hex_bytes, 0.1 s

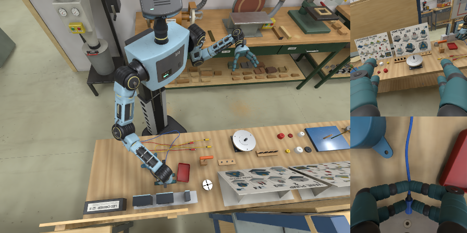R -44 1017 153, 0 100 0, 100 0 10, 0, tips 19 -4 108, 19 6 108, -19 11 108, -19 -10 107. L 441 689 771, 12 31 -94, -97 22 -5, 112, tips 19 66 131, 19 -66 131, -19 -66 131, -19 66 131. Base. Camera 1051, 1 86 51, 100 -1 0

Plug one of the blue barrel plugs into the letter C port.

7BE7FD805800800800FFF800800800800800800800800800800800800800800800800800800000800800800800800800800800800800800800800800800
